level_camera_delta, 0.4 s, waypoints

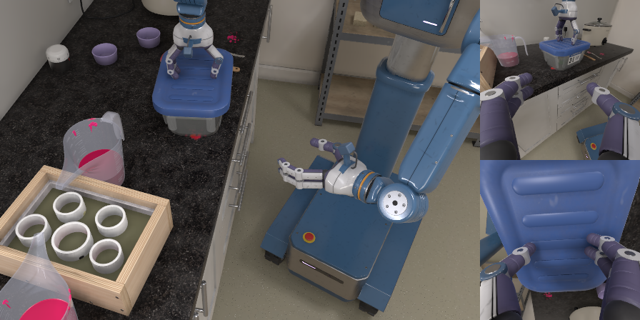R -95 705 934, -1 100 5, -100 -1 5, 77, tips 0 -47 145, 12 48 146, -12 47 146. L 146 692 644, -68 24 70, 72 1 70, 84, tips 0 51 146, 12 -50 147, -12 -50 147. Camera 836, 2 74 67, 100 -3 0

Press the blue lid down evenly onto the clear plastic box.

R498492500502500499503t500495502i500497503m500500500 L494502498500500499499t500500500i500500500m500501500
